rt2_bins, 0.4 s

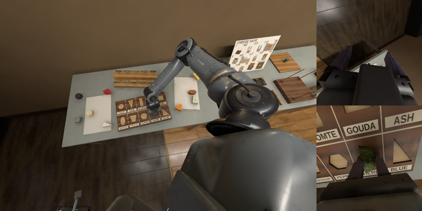R 342 -257 37, 0 -1 -100, -73 -69 1, 34. L 409 373 215, 49 17 -85, 83 22 52, 94. Base. Head -60 69. Camera 188 -49 866, 18 -32 -93, -87 -50 0

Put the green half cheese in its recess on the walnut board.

0 128 128 128 128 128 128 57 128 128 128 128 128 128 0 128 128 128 128 128
